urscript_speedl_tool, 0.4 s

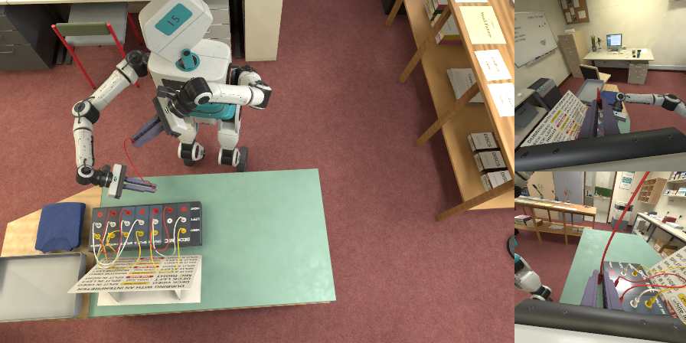R -403 1344 457, 89 46 -4, -4 -1 -100, 11. L -348 942 473, -78 50 -37, -43 0 90, 11. Base. Camera 1507, 2 93 37, 100 -2 0

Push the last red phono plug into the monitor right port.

speedl(in_tool([-0.028, 0.086, -0.166, -0.33, -0.02, 0.18]), a=5) # right
rq_move(255) # right
speedl(in_tool([-0.055, -0.033, 0.209, 0.26, 0.01, -0.14]), a=5) # left
rq_move(254) # left
set_base([0.000, 0.000, 0.000])
